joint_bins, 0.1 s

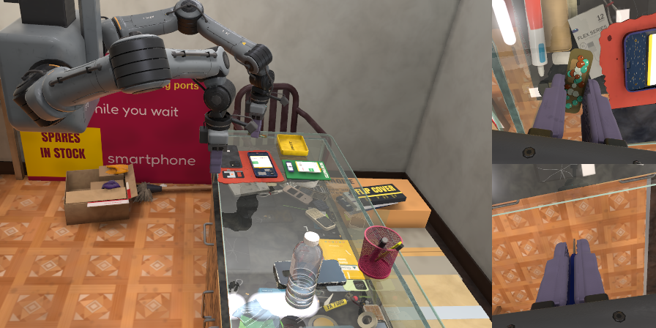R joints 126 38 -120 116 -72 22 -17, 441 -203 1109, 0 0 -100, 0 -100 0, 9. L joints 107 20 -126 69 -67 25 -57, 611 208 1016, 0 0 -100, -29 -96 0, 21. Torso joints 461. Base. Camera 362 -1234 1723, 13 86 -50, 99 -10 9

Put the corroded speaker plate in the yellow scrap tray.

128 128 128 128 128 128 128 0 128 129 128 129 128 127 129 53 128 128 128 127
